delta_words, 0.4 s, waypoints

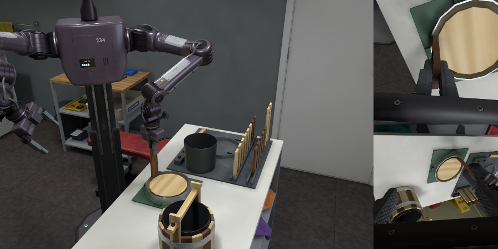R -477 563 1033, 47 82 32, 7 -40 91, 110. L -155 787 1298, 0 100 0, 72 0 -70, 9. Base. Camera 1778, -1 45 89, 100 1 0

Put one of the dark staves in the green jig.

R right 0 tipaway 0 L left 1 down 24 close 8 B500500500
